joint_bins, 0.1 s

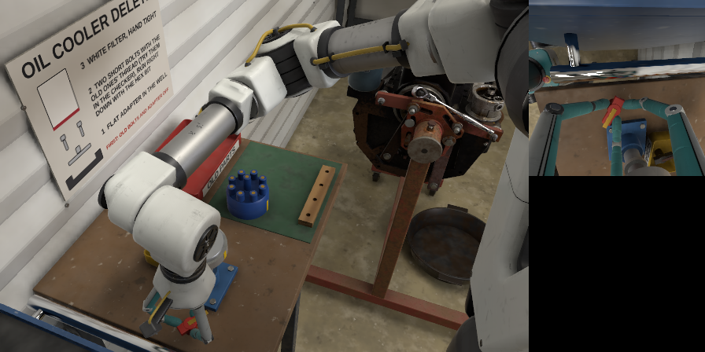R joints 58 32 -83 107 -128 93 -64, 419 -64 894, 13 -12 -98, 74 -65 18, 22, tips 0 -20 200, 14 8 199, -14 8 199. Torso joints 504. Camera 211 274 1572, 16 -72 -68, -98 -22 0

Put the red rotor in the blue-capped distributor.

134 131 131 134 135 132 123 10 128 128 128 128 128 128 128 128 128 128
